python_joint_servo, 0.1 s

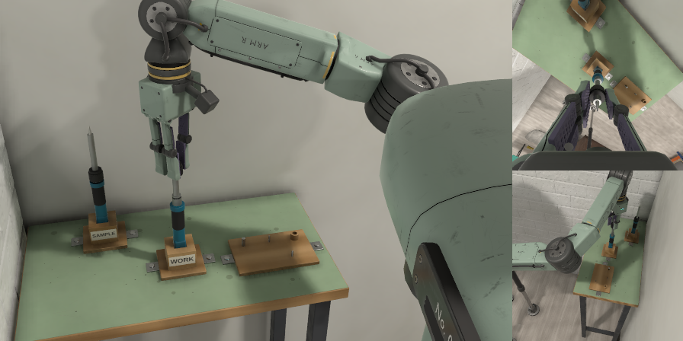R joints -5 109 -78 78 -73 105 -145, 604 407 214, -1 0 -100, 80 -59 0, 23. Torso joints 612. Base. Camera -206 294 692, 85 -2 -52, -1 -100 2
arm.servo_j([-0.090, 1.903, -1.354, 1.368, -1.272, 1.841, -2.539])
arm.gripper.move(0.023)
torso.move(0.612)
base.move(0.000, 0.000, 0.000)

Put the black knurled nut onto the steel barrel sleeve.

arm.servo_j([-0.078, 1.873, -1.371, 1.408, -1.290, 1.810, -2.525])
arm.gripper.move(0.000)
